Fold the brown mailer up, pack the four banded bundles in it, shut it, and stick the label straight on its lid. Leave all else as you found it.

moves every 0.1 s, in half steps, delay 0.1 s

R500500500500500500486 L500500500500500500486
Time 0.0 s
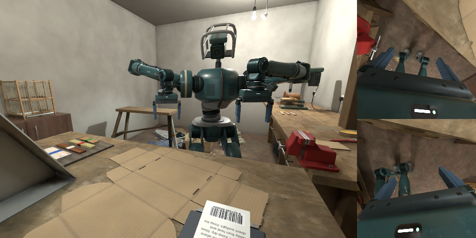C513 R485549459501600500400501499110e434481513 L575543413500600500400500499110e640494450

L518502501500502500500
R500500500500500500473 L544506505500504500475
L564508506500506500500
R500500500500500500477 L569510506500506500479
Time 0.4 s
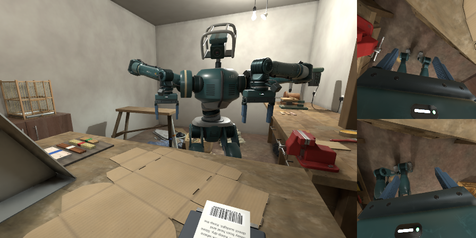C513 R485549459501600500400501499087e434481513 L581544414500600500400500500085e644494451

R500500500 L569510506500506500500
R500500500500500500481 L568510508500506500481
L568508508501506498500
R500500500500500500482 L569508506501506498482
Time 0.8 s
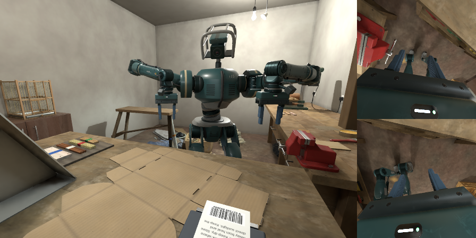C513 R485549459501600500400501499055e434481513 L597546415500600500400500506055e659497457

L569508506500506500500
R500500500500500500482 L568510508500506500482
L568510508500506500500
R500500500500500500481 L569510506501508498481
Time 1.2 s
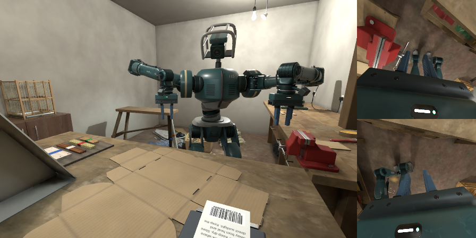C513 R485549459501600500400501499028e434481513 L611548417500600500401500510028e670499464

L567508505
R500500500500500500481 L566508507500506500481e540502538
L568510508500506500500e539502540
L569508506500506500500
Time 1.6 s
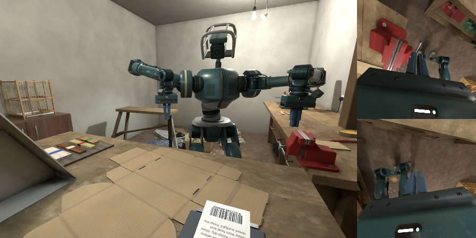C513 R485549459501600500400501499000e434481513 L625550418500600499401500515000e678500472

L551508505501506498500
L524504503
hold
hold
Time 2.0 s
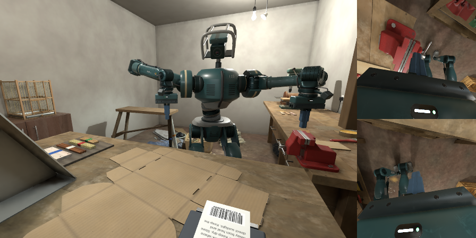C513 R485549459501600500400501499000e434481513 L632551419500600500402500517000e681501475

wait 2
R500500493496498500500
R499500483491496499500
R496502472486494496500e496510507
R495502462480490495500e494514510
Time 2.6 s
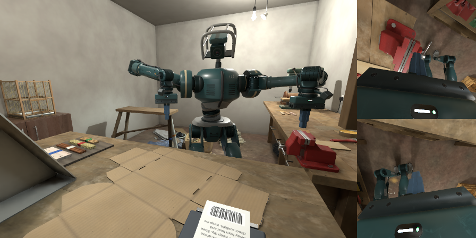C513 R484549457502600496400502497000e434482514 L632551419500600500402500517000e681501475

R495498450473488495500e492520514
R494494440465484496500e491526515
R494492429460480497500e489534514
R495486422454476498500e489536514
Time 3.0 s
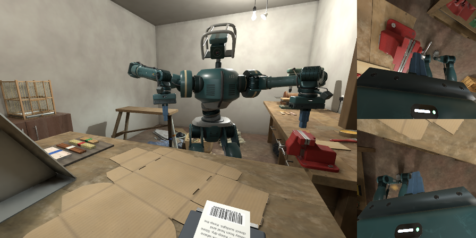C513 R483549446507597475401504487000e432487517 L632551419500600500402500517000e681501475

R497478416449474500500e491538515
R500468411444470504500e490544513
R505458410439466508500e490552508
R511448411434462512500e491556507
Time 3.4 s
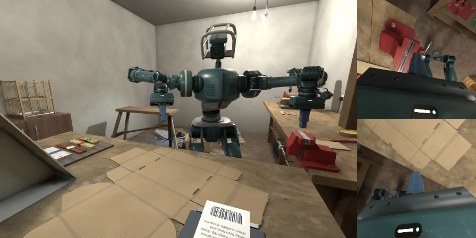C513 R483544428514582444406494468000e430496519 L632551419500600500402500517000e681501475

R521438415430458516500e493564500
R533428422424456522500e497566493
R547418433420454529500e498564487
R561412448417452534500e503560479
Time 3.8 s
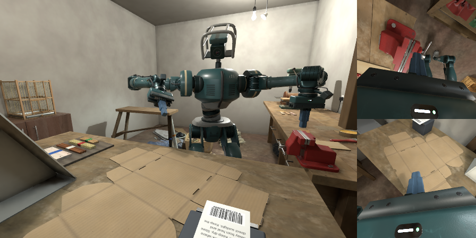C513 R488530411527547416421461453000e429509518 L632551419500600500402500517000e681500475

R578400463411450540500e507558469
R591402485406450544500e513558463
R605404507401452548500e514550457
R615414529399452551500e519546449
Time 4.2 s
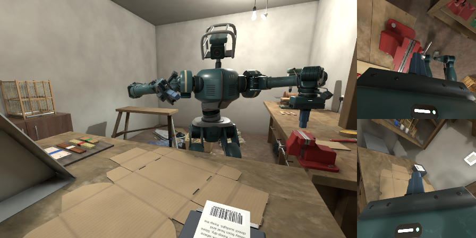C513 R504510405550502414455415472000e431520511 L632551419500600500402500517000e681500475

R630428552397450555500
R632446572393452555500
R634470592390450555500
R627498604392450556500
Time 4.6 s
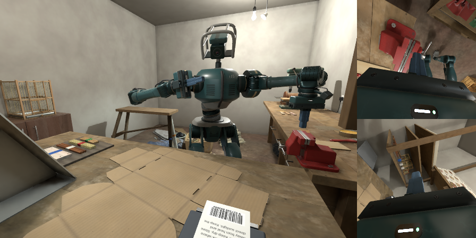C513 R531496417581473448491407535000e436527498 L632551419501600500402501517000e681501475

R617526608391448558500
R601554607392446556500e535494430
R582580600393444555500e536486433
R561598588397442555500e537478434
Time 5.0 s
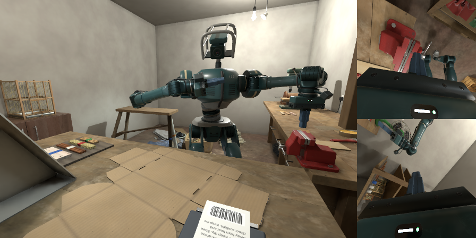C513 R554503439600490499496458591000e443527484 L632551419501600500402501517000e681501475

R538610569402442555500e538470437
R515614549409442555500e537468443
R492614528418442556500e536462447
R476608509425442555500e536460452
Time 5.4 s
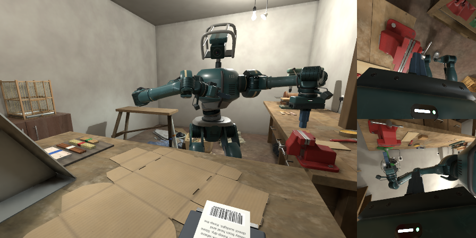C513 R561526452587539530462517591000e450521472 L632551419501600500402501517000e681501475

R461594491432446555500e535460458
R452578476439450555500e534460462
R446562465446454551500e534458467
R445546460454458549500e528456473
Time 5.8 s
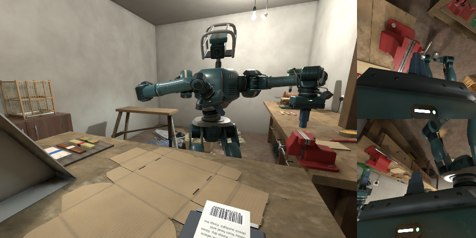C513 R553545450551581527423530556000e457512464 L632551419501600500402501517000e681501475

R444532457461464546500e526462476
R449518457467470543500
R454508461473476537500
R461502467477482531500
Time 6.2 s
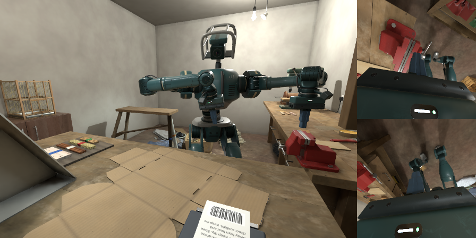C513 R542551441517598511405514528000e462506460 L632551419500600500402501517000e681501475

R470498473483486525500
R479498480490490517500 L500500500
R488498488494494510500
hold
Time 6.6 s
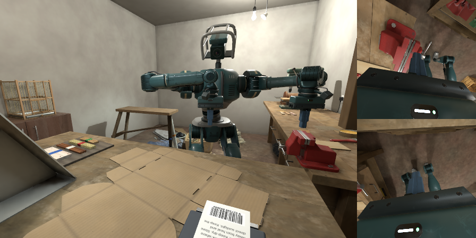C513 R536551436501600501402501518000e464503459 L632551419500600500402500517000e681501475

hold
hold
B504499493
B512496480
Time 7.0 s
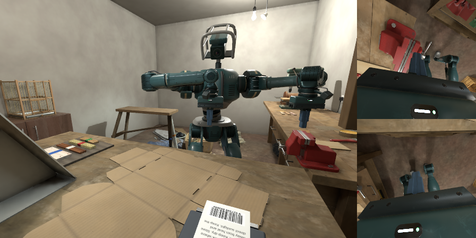C513 R535551436500600500402500518000e464503459 L632551418500600500402500518000e680501474

B522492463
B531488449
B538485438
B542483431
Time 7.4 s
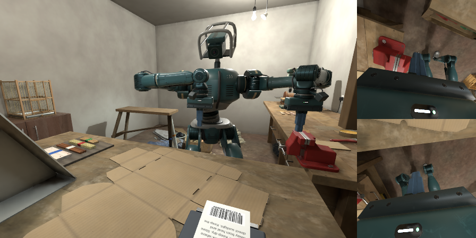C513 R517551429500600500405500531000e450503462 L610551399500600500405500531000e667501448

B545482426
B544482426
B542483430
B537485438
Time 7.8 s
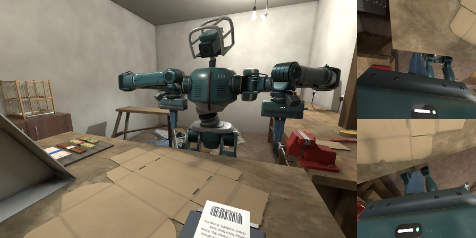C513 R488551423500600500413500550000e428503469 L572551374501600500413500550000e638501410

B531488448
B523491462
B513495477
hold
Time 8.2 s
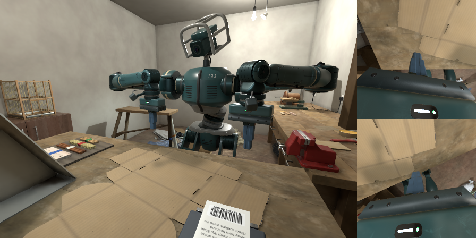C513 R470551422501600500420500560000e417503476 L549551364501600500420501560000e618501392

hold
hold
hold
hold
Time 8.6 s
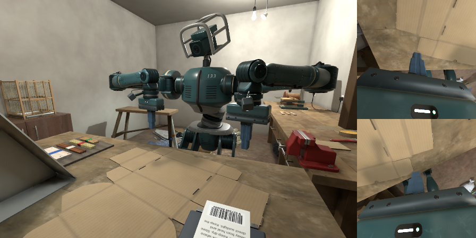C513 R471551423500600500420500560000e417503476 L549551364500600500420500560000e618501392

hold
R502536501 L504536498
R502572501 L505572496
R502592501 L508592495
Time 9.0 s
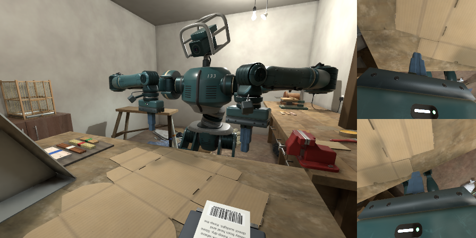C513 R471558423500600500420500560000e417506476 L549558364501600500420501560000e618504392

R503586499 L508586495
R504574500 L507574497
R502558501 L502560497
R500540500 L499540497
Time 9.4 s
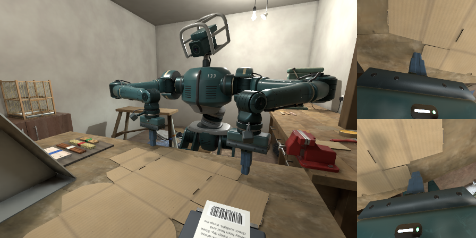C513 R471573423500600500420500560000e418514476 L551574363501600500420501560000e619510392

R500528500 L500528500
R500518500
L500512500
hold
hold
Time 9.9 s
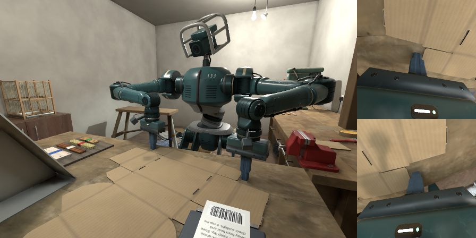C513 R471575423500600499420501560000e418515476 L551576363500600499420501560000e618511392

R504514498 L498510503
R509512493 L494508506
R512508491 L490506508
R514506488 L488506512
R501506491499496497500 L483506520502498501500
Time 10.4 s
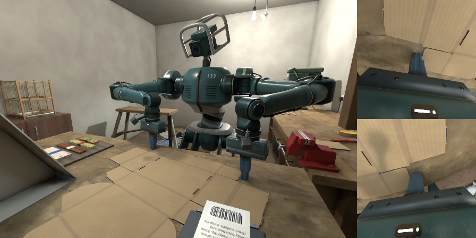C513 R472575422500600500420499560000e419515474 L550576363501600499420501560000e618511392

R485506498498492499500 L480506530502494501500
R470506503498492499500 L477506535502492501500
R461506507500492500500 L474506540502492501500
R460506509500492500500 L471506541503494502500e487496495
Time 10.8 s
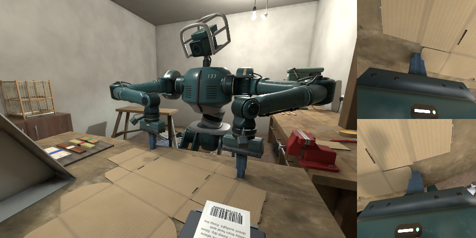C513 R469575422500600500417500556000e416514478 L548576367501600498417502556000e617511391

R463506508502492501500 L471506541503494502500
R463506508502494501500 L474506540503492502500
R463506508502494501500 L473506542503492502500
R463506508500492500500 L474506540503494502500
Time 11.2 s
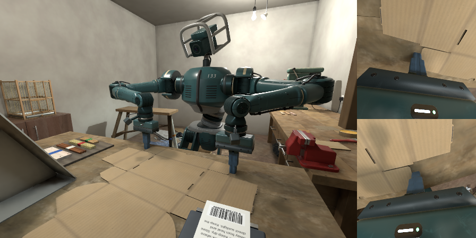C513 R463575423501600500414501552000e414514482 L544576373501600498414502552000e615510391

R464506509500492500500 L472506539503494502500
R464506509502494501500 L474506540503492502500
R465506507502494501500 L475506538503494502500
R479504504 L480504530503496502500
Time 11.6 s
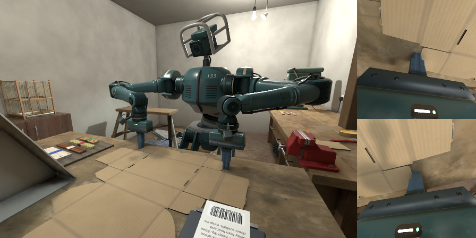C513 R456575425501600500411501546000e412513488 L539576380501600498411501546000e612511390

R493502500 L484502519
R501500498 L489500510
R504496498 L490496508
R505490496500500500500 L490490505
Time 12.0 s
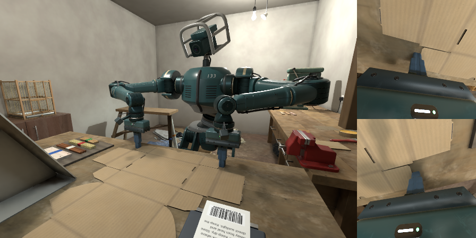C513 R453575426500600500411500545000e411513489 L538576383501600499411501545000e611511389

R508482495 L491482504
R513476494 L490476505
R516472493 L489472507
R520468491 L483470509
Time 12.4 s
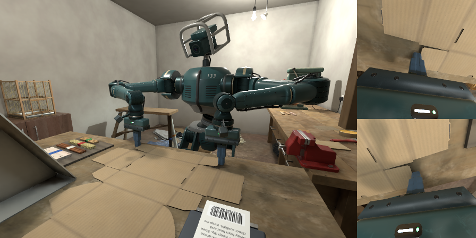C513 R453571426499600501411499546000e412512488 L537572383501600499411501545000e610509389

R522466487 L479468511
R530464485e507478476 L472466516
R536466479 L465468519
R544472477 L459474522
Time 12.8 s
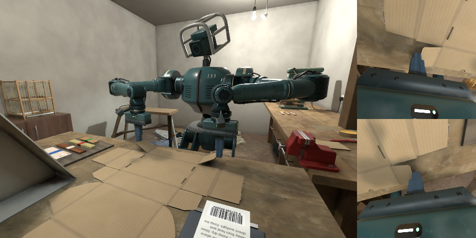C513 R457564424499600501411498545000e413507484 L534565385501600499410502545000e607507388

R549482473 L452482525e461486491
R555502470495500492500 L446500528504502505500
R555514470495500490500 L447510526504502509500
R556520473491500488500 L449518527506500513500
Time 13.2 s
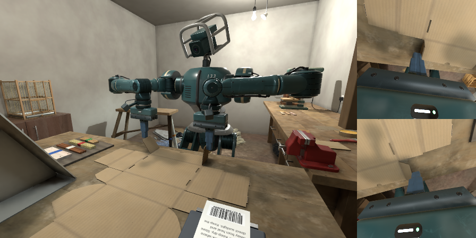C513 R464561420501600500411500545000e416506478 L526562389500600500411500545000e601505387

R554526472492500486500 L451524527508500514500
R548534475493498489500 L456534523505500510500
R540538480495500492500 L460540520504500509500
R526544488498500496500 L473544514
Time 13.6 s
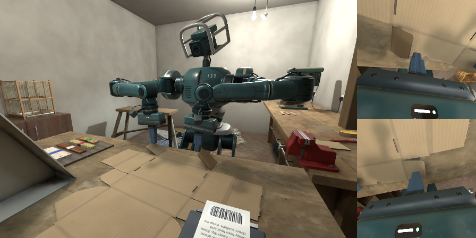C513 R475566415509599496411510545000e419511473 L516567394492600504411491545000e595509386

R516544493 L487542506
R507528497 L495528501
hold
L500502500
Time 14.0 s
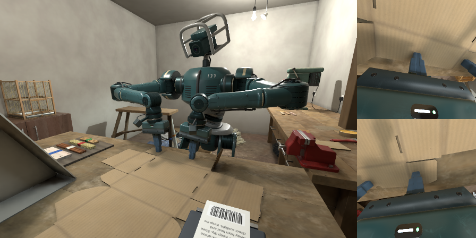C513 R479574413511599495411512545000e421515470 L512575396490599505411488545000e592513386

R497498501 L503498499
R484476507502500501500 L516476493499500497500
R470452515502500504500 L530454485497500493500
R460440520503500507500 L538440479495500492500
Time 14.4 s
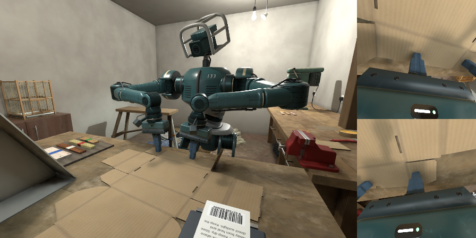C513 R478572413510599495411511545000e420514471 L513573395490599505411489545000e593513386

R456444523505500510500 L544444477495500490500
R452448522506500513500 L548448475496500488500
R446452519506500513500 L549454469494500487500e527468505
R429470495498500511500 L536468440490500494500e525474505
